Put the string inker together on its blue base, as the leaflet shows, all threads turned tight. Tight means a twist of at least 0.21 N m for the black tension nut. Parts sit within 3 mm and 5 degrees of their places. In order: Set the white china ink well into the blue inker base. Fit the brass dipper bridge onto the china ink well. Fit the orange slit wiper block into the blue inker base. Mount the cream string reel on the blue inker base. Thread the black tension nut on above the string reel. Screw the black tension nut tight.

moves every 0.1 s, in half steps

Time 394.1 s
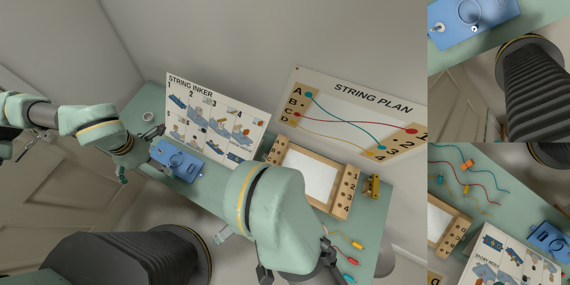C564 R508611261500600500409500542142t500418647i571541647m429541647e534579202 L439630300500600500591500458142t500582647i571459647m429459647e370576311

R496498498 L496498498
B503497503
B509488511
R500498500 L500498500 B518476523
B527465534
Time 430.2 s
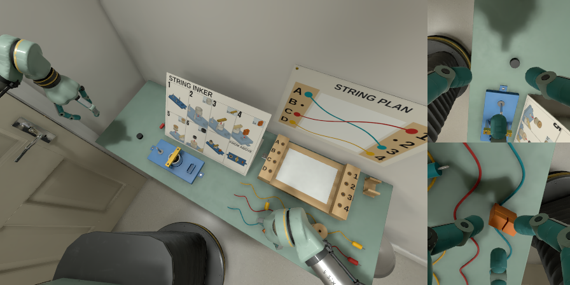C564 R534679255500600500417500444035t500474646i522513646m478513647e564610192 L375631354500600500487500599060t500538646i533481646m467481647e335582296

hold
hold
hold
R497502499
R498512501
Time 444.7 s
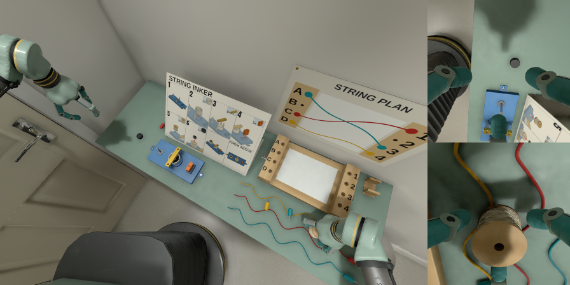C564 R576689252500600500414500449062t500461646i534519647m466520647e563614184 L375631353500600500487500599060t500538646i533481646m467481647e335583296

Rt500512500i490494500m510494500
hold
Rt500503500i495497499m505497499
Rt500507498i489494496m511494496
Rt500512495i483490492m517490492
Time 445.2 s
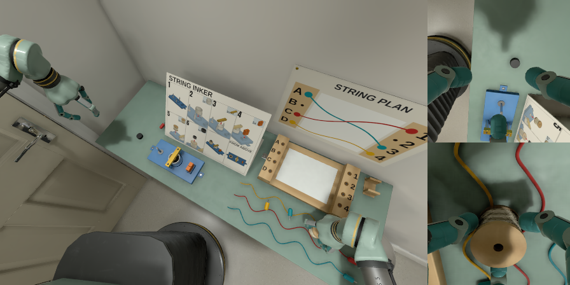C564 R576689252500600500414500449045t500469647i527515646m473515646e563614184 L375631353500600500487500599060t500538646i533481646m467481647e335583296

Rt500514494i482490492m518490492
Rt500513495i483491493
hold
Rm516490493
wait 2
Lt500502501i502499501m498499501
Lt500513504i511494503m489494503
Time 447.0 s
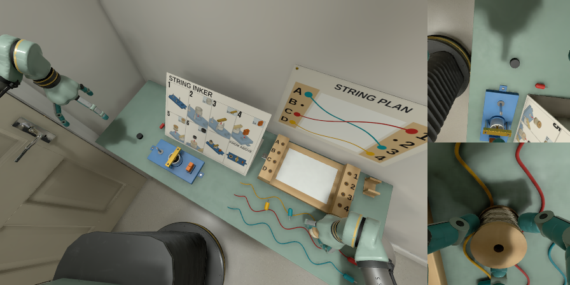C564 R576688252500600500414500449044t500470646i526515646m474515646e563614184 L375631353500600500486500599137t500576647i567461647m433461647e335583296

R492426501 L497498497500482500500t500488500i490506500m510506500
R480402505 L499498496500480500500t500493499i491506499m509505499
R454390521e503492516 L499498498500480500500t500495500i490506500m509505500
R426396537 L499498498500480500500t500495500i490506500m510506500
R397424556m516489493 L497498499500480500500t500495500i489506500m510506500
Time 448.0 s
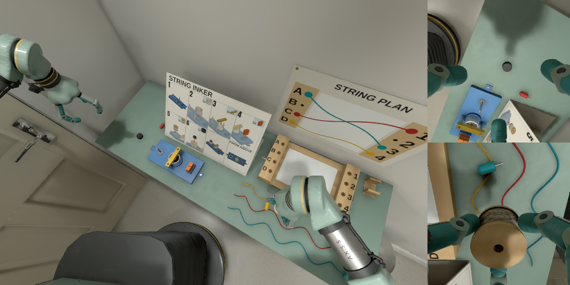C564 R539664272501600500413501450044t500470646i526515646m474515646e565608204 L375631353500600500457500590074t500553647i535480643m464479644e335583296

R364496572e486474634 L497498497500482500500t500491500i489506488m511506487
R364496572e478472640 L499498496500482500500t500489495i491505491m510506490
R364496570 L499496496500480500500t500488491i497502495m503502494
R364496570 L499496496500480500500t500488488i497501498m503502498
R362498571 L497496497499480498500t500488490i498501500m502501500
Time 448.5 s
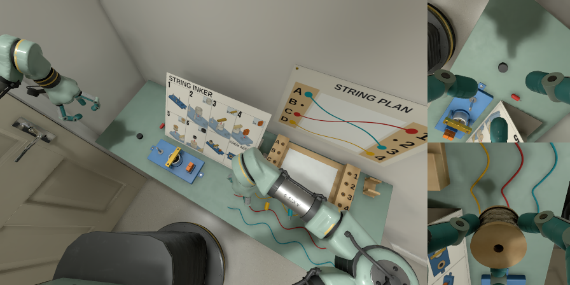C564 R510664288501600500413500450044t500470646i526515646m474515646e560602235 L375631353500600500444500583047t500535637i526485632m474485633e335583296

R364496570 L497498497499480498500t500493498i497502499m503502499
R364498572503502501500 L499498496500480500500t500499503i493504497m507504497
R364496570e409496630 L499498496500480500500t500504503i500501500m501500500
R364498572 L499498496500480500500t500500497i501499501
R364496570 L499498496500480500500t500497495
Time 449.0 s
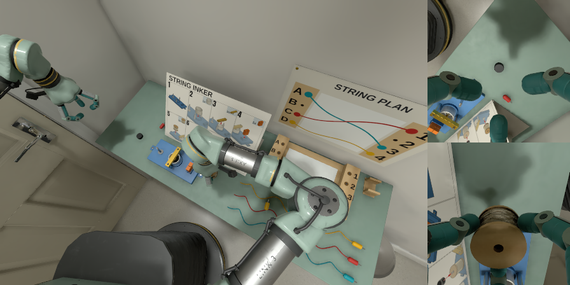C564 R480664305501600500413501451044t500470646i526515646m474515646e542601265 L375631353500600500432500573041t500532635i523487632m477487632e335584296

R364496570 L497498497500480500500t500496496
R364496570 L499498498500482500500t500499498i497502498m503502498
R366496571 L499498498502482499500t500498499i501500500m499500500
R366498571 L501498497502480499500t500499500
R366498571501502502500 L501496496500480500500i502499501m498499501
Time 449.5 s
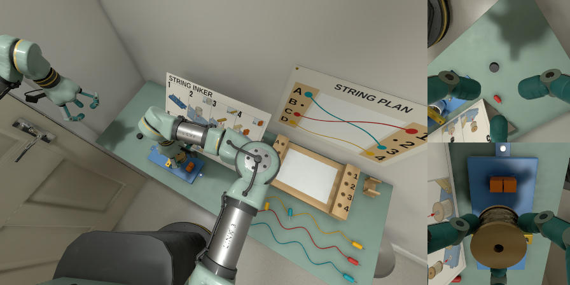C564 R451664321501600500413500451044t500470646i526515646m474515646e515602285 L375631354500600500422500562039t500528632i524486632m476487632e334585296

R367498569 L501496496500480500500
R376502563 L501496496500480500500
R392508555 L501498496500480500500
R421516541 L501498496500480500500
R450518526 L501498497500482500500
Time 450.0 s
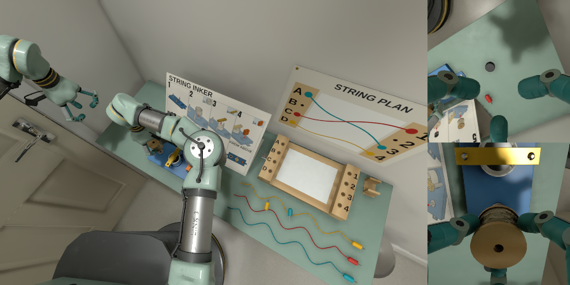C564 R426666334500600499413500451044t500470646i526515646m474515646e487603294 L375631353500600500413500550040t500528633i524486632m476486632e334585296

R477514513 L503496497500488500500
hold
hold
hold
hold
hold
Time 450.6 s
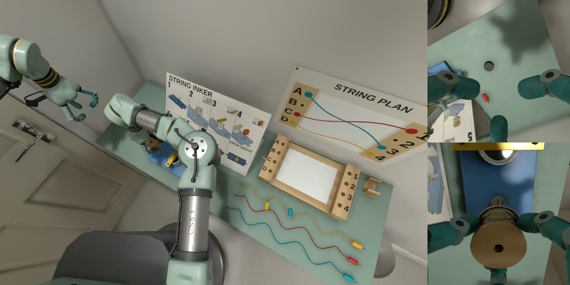C564 R424668335500600500413500451044t500470646i526515646m474515646e483604295 L375631353500600500411500546040t500528633i524486632m476486632e335585296

hold
R505498496 L503498497
R507498495 L505498496
hold
hold
hold
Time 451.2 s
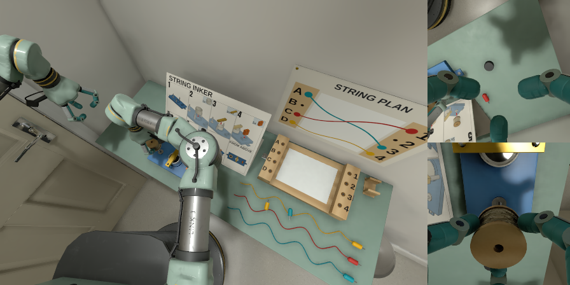C564 R425668335500600500413500451044t500470646i526515646m474515646e483605295 L375631353500600500411500546040t500528633i524486632m476486632e335585296

hold
R501498497
R501502497
R501506497
R501508497501500497500
R501510497
R501510497
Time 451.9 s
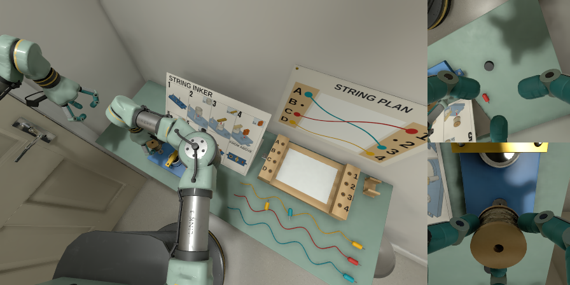C564 R425670335501600501413501451044t500470646i526515646m474515646e483605295 L375631353500600500411500547040t500528633i524486632m476486632e335585296

R501512497
R501510497
R501510497
R501510497
R503510497
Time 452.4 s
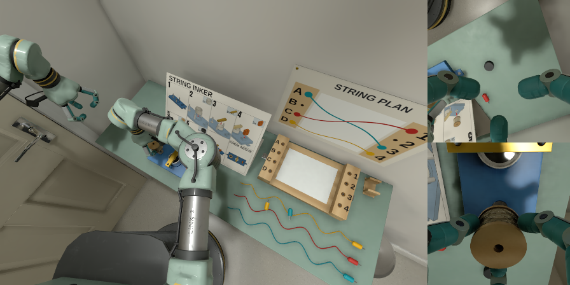C564 R425673335501600501413501451044t500470646i526515646m474515646e482607295 L375631353500600500411500547040t500528633i524486632m476486632e335585296

R503510497
R503510497m515489493
R501510497
R501510497
R501510497
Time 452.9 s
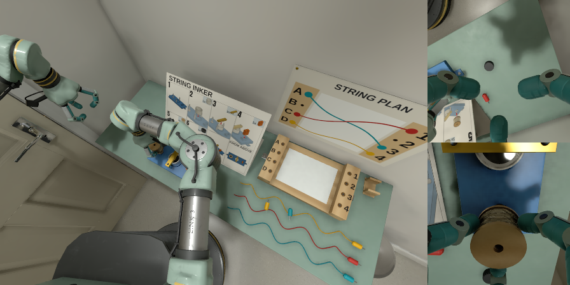C564 R425676335501600501413501451044t500470646i526515646m474515646e482609295 L375631353500600500411500547040t500528633i524486632m476486632e335585296

R503510497
R503510497
R503510497
R501510497
R501510497
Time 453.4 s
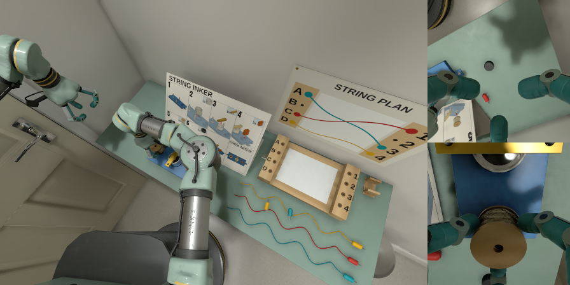C564 R425679335501600501413501451044t500470646i526515646m474514646e482611295 L375631353500600500411500546040t500528633i524486632m476486632e335585296

R501510497
R501510497
R501512497
R503510497
R503510497
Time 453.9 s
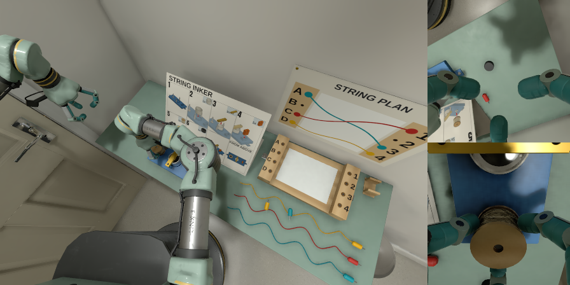C564 R425682335501600501413501451044t500470646i526515646m474514646e482613295 L375631353500600500411500547040t500528633i524486632m476486632e335585296

R503510497
R502510499
R502510499
R501510497
R503510497
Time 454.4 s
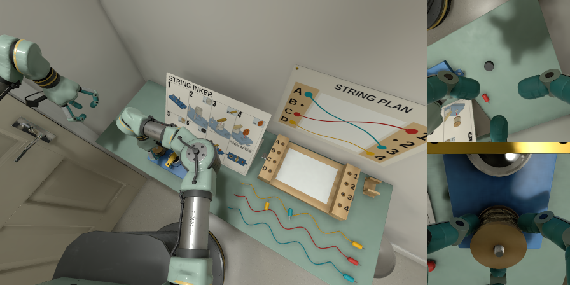C564 R425684335501600501413501451044t500470646i526515646m474514646e482615295 L375631353500600500411500546040t500528633i524486632m476486632e335585296

hold
hold
R501498497
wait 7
Rt500511496i486492495m514491495
Rt500505498i494496498m506496498
Rt500499500i501500500m499500500
Rt500498500i502501500m498501500
Rt500497500i502502500m497501500
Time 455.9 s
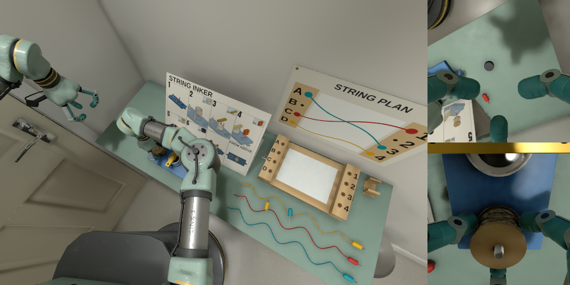C564 R425685335501600501413501451048t500468646i528516646m472515646e482615295 L375631353500600500411500547040t500528633i524486632m476486632e335585296

Rt500496500i503502500m497502500
Rt500494500i505503500m495503500
Rm496503500
hold
Ri502501500
R501494497t500499501
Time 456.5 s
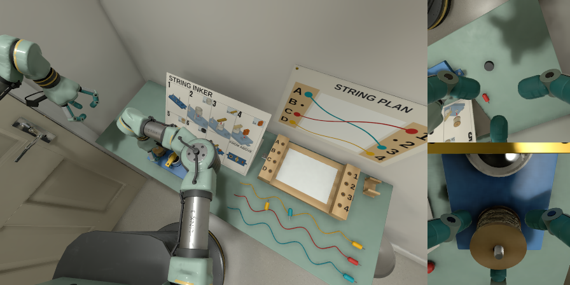C564 R425685335501600501413501451060t500462646i533519646m467519646e482615295 L375631353500600500411500547040t500528633i524486632m476486632e335585296

R503486497 L508508497
R503472497m499501500 L517524500500498500500
R504440499 L533556503500494500500
R502408499 L550586508500490500500
R505376496 L561616510501486502500
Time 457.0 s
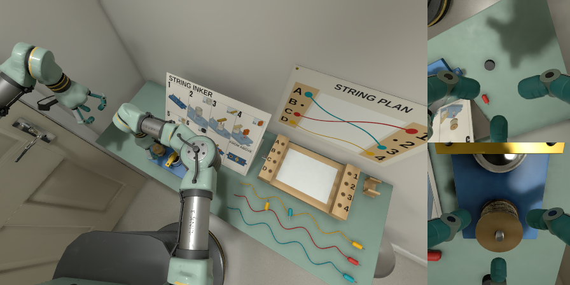C564 R425676335501600501413501451062t500461647i533519646m466519646e483609295 L380640354500600500410501544040t500528633i524486632m476486632e337591299

R513360489 L569632514501482502500
R539362473 L568642512500480500500
R569378454498502501500 L563648509502480499500
R600416435 L549644506502480499500
R619452422 L536636504502484499500
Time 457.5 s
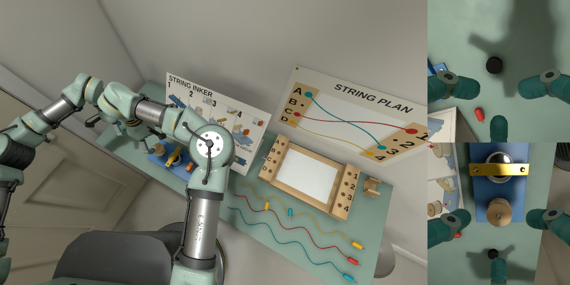C564 R434650329501600501412501452062t500461647i533519646m466520646e495591292 L393671357500600499405500531040t500528633i524486632m476486632e348611303

R629480416 L520608501502488499500
R631492415498502501500 L510578499
R632498412 L501540497
R630500413
R624504418 L499500496500500500500
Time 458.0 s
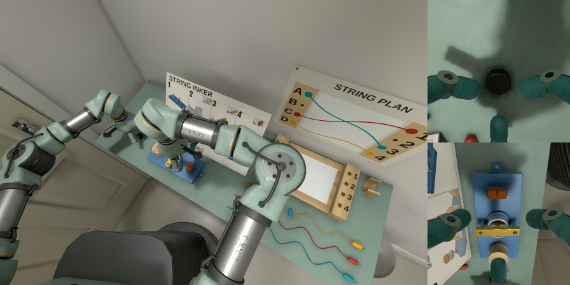C564 R463647311500600501412500453062t500461647i533519646m466520646e525591278 L396688358500600500403500526040t500528633i524486632m476486632e351621303

R612508426
R584516443
R556520461
R527516480
hold
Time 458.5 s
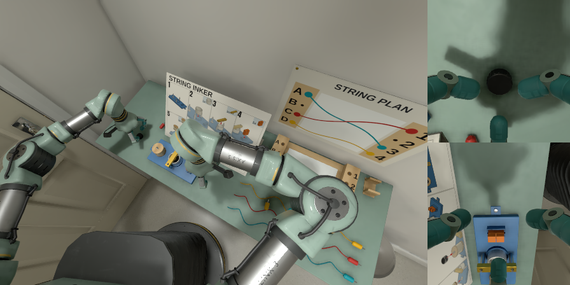C564 R481651299500600500412500453062t500461647i533519646m466520646e541594264 L396688358500600500403500526040t500528633i524486632m476486632e352621303

hold
R497498499500502500500
hold
hold
hold
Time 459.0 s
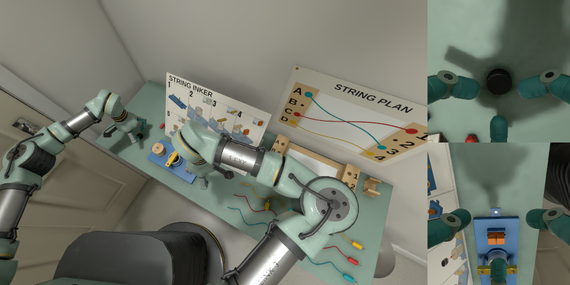C564 R481651299500600500411500454062t500461647i533519646m466520646e541594264 L396688358500600500403500526040t500528633i524486632m476486632e352621303

hold
L497498497
R495498498 L495498498
hold
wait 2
L499504498
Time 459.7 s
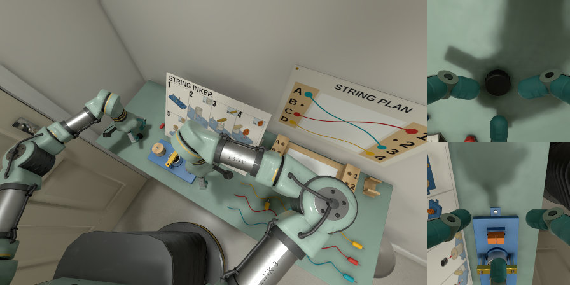C564 R480651299500600500411500454062t500461647i533519646m466520646e541594264 L395688358500600500403500526040t500528633i524486632m476486632e351621303

L499512498
L499526498
L499534496
L499532496
L499524496
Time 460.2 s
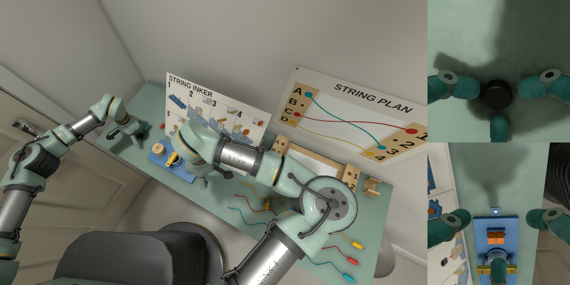C564 R480651299500600500411500454062t500461647i533519646m466520646e541594264 L395694358500600500403500526040t500528633i524486632m476486632e352625302

L499512498
hold
hold
Lt500495500i496502500m504502500
Lt500491500i493504500m507504500
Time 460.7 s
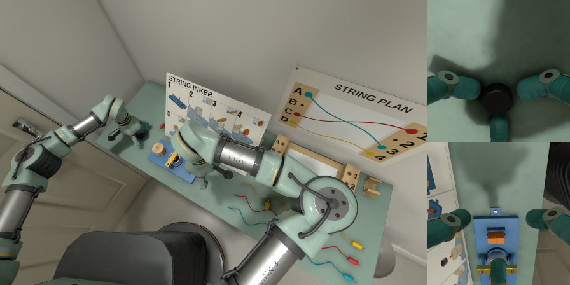C564 R480651299500600500411500454062t500461647i533519646m466520646e541594264 L396695358500600500403500526039t500528633i524486633m476486632e353626302

Lt500497499i497502499m503502499
Lt500499500i498501500m502501500
Lt500498500i496502500m504502500
hold
Lt500496500
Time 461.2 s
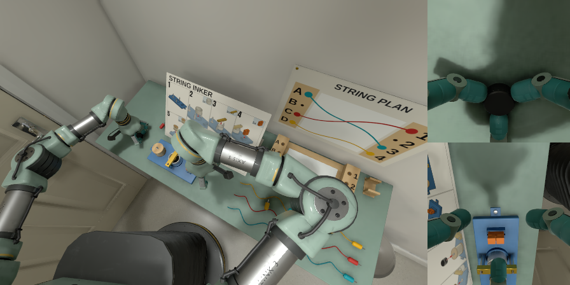C564 R480651299500600500411500454062t500461647i533519646m466520646e541594264 L396695358500600500403500526025t500521633i518490633m482490633e353626302

Lt500500499i499501499m501501499
L497498497t500497497i494503496m506503496
Lt500494495i490506493m510506493
Lt500492495i488507492m512506492
Li489506493m510506493
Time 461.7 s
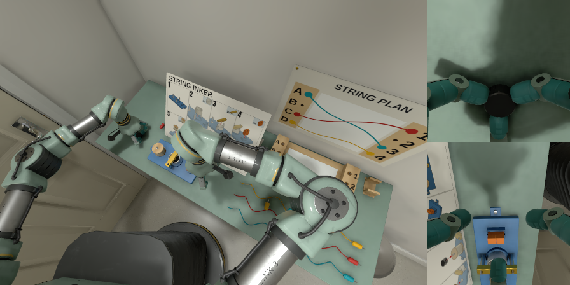C564 R480651299500600500411500454062t500461647i533519646m466520646e541594264 L395695358500600500403500526022t500520631i516491631m484491631e353626302

Lt500493497i490506494
Lm510506494
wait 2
L499482496
L501464496502498499500
L504430494502492499500
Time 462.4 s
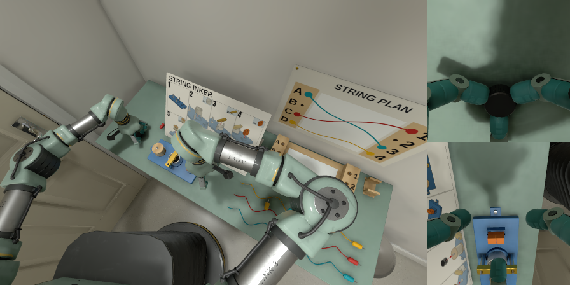C564 R480651299500600500411500454062t500461647i533519646m466520646e541594264 L395693358500600500403500525022t500520632i516491631m484491631e352625302

L512406487500484500500
L535390468500472500500
L562396448500464500500
L590424425500460500500e528476507
L605458414498460501500e544504505
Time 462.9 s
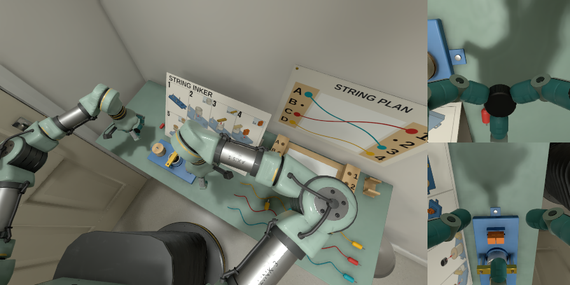C564 R480651299500600500411500454062t500461647i533519646m466520646e541594264 L405673351500600501400500505022t500520632i516491631m484491631e351614304

L607490413498464501500e553518505
L596506423499468498500e554526504
L569516443499478498500
L542518464
L519514481
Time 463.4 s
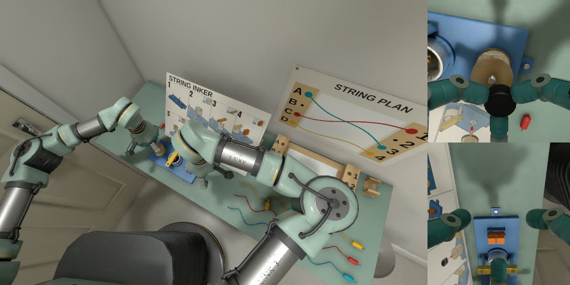C564 R481651299500600500411500454062t500461647i533519646m466520646e541594264 L424674336500600500401500484022t500520632i516491631m484491631e360619304

hold
L499498496500500500500
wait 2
L499498498
L499502498
L499504498
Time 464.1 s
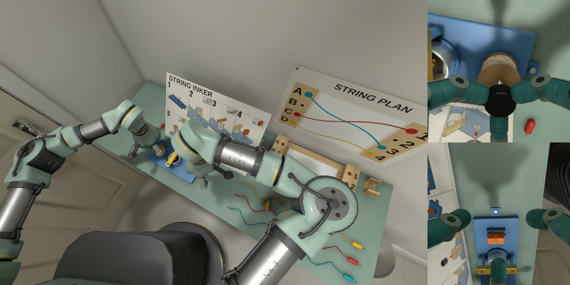C564 R480651299500600500411500454062t500461647i533519646m466520646e541594264 L425675335500600500401500484022t500520632i516491631m484491631e361619304

L497508499
L497508497
L497508497
L497508497
L497508499
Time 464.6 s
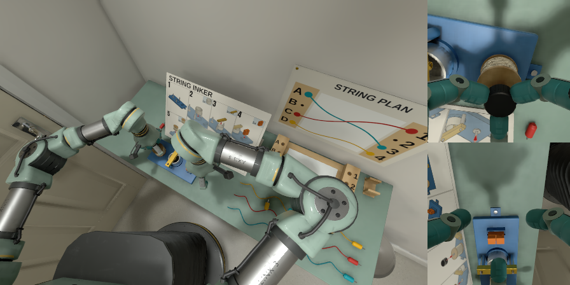C564 R480651299500600500411500454062t500461647i533519646m466520646e541594264 L425677335500600500401500484022t500520632i516491631m484491631e361621304

L499510498
L499508498
L499508496
L497508499t500492496i491506494m509506494
L497508497
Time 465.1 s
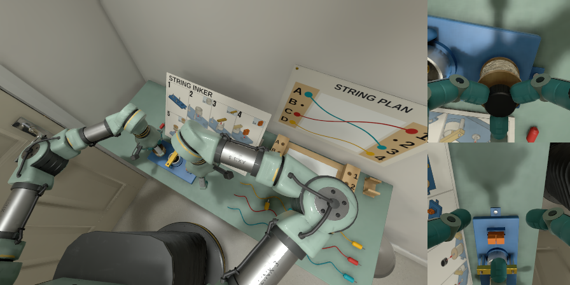C564 R480651299500600500411500454062t500461647i533519646m466520646e541594264 L425680335500600500401500484022t500520632i516491631m484491631e361623304

hold
hold
L497500497500504500500
L497500497500528500500
L497500497500556500500
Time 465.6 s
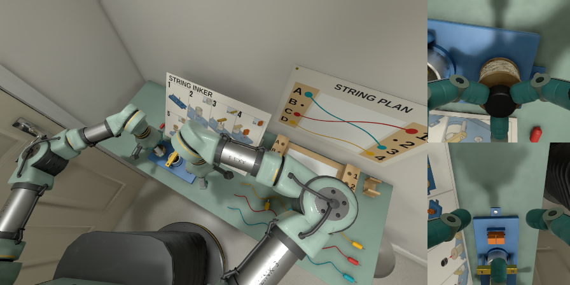C564 R480651299500600500411500454062t500461647i533519646m466520646e541594264 L425680335500600500400500492022t500520632i516491631m484491631e361623304

L497500497500584500500
L497500499500600500500
L497500499500606500500
L497500499500608500500
L497500499500608500500
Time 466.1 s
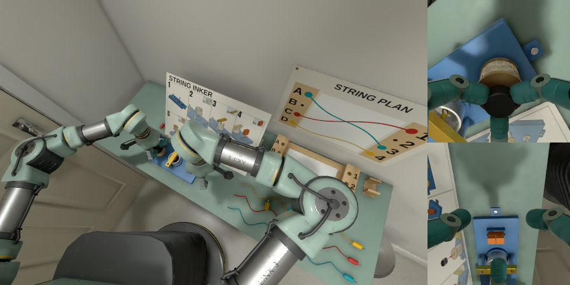C564 R480651299500600500411500454062t500461647i533519646m466520646e541594264 L425680335500600500422500562022t500520632i516491631m484491631e361618304

L497498499500610500500
L497500499500610500500
L497500499500610500500
L497498499500608500500
L500498500500608500500
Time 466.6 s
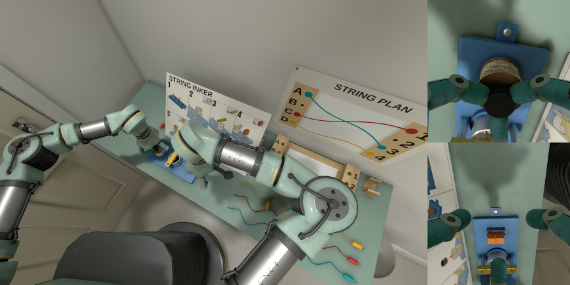C564 R480651299500600500411500454062t500461647i533519646m466520646e541594264 L425680335500600500492500600022t500520631i516491631m484491631e361613305

L500500500500608500500
L500500500500608500500
L499498498500608500500
L499498498500608500500
L499500498500608500500
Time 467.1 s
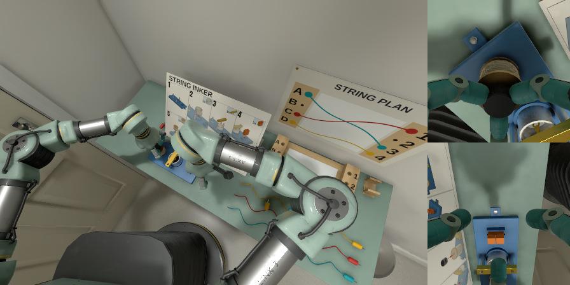C564 R480651299500600500411500454062t500461647i533519646m466520646e541594264 L425681335499600500567500574022t500520631i516491631m484491631e362608305

L499500498500608500500
L499500498499608498500
L499498498500610500500
L501498497500610500500
L501500497500608500500t500493496i491508494
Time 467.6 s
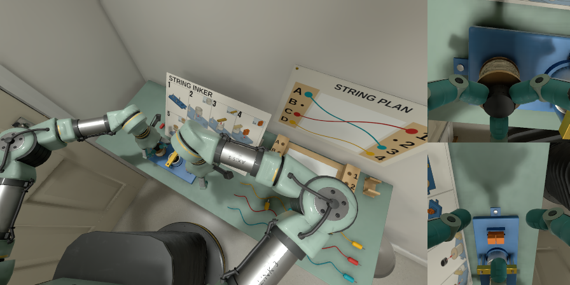C564 R480651299500600500411500454062t500461647i533519646m466520646e541594264 L424681335500600500600500501022t500519631i516490631m484491631e363604305

L501500497500608500500
L501498497500608500500
L501498497500608500500
L501500497500608500500
L501500497500608500500
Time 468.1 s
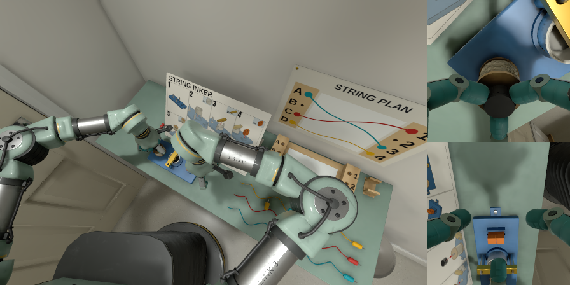C564 R480651299500600500411500454062t500461647i533519646m466520646e541594264 L425681335500600500570500428022t500520631i516491631m484491631e364602305

L501498496500610500500
L501500496500610500500
L501500496500608500500
L501500496500606500500
L501498496500598500500
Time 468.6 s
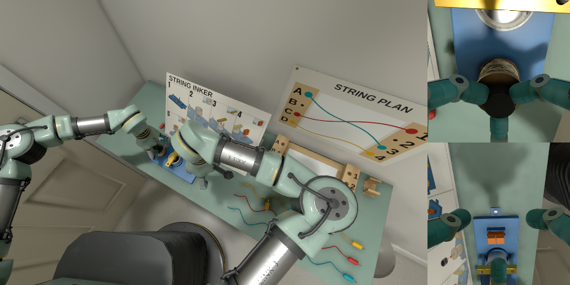C564 R480651299500600500411500454062t500461647i533519646m466520646e541594264 L425681335500600501495501400022t500520631i516491631m484491631e365599305

L499498496500584500500
L499498496500552500500
hold
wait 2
Lt500495498i494505497m506504497
Lt500499499i498501499m502501499
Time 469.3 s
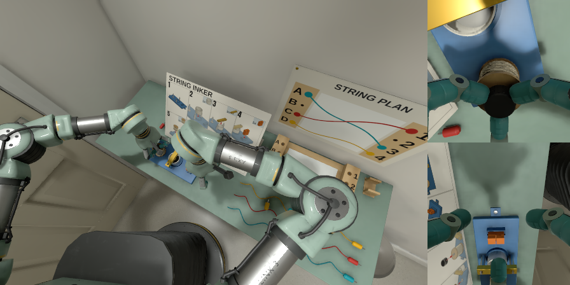C564 R480651299500600500411500454062t500461647i533519646m466520646e541594264 L425681335500600500466501406022t500520631i516491632m483491632e365598304

Lt500501500i501500500m499500500
L497498497t500503500i502499500m498499500
Lt500504500i503499500m497499500
Lm498499500
Li502499500
Li502499500m499499500
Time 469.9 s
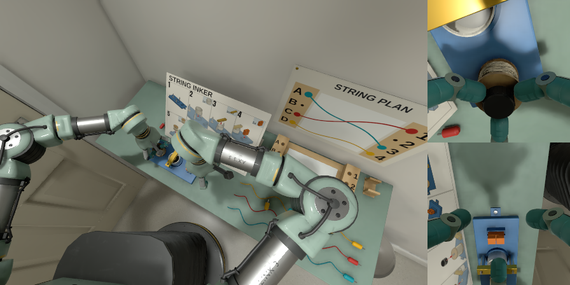C564 R480651299500600500411500454062t500461647i533519646m466520646e541594264 L425681335500600500466500406030t500524631i519489632m480489632e365598304

L497496499500492500500t500502501i504498501m497498501
L499498498500464500500i503498501
L499498498500432500500t500502501i503498501m497498501
L499498496500398500500
L497496497500376500500m499499500
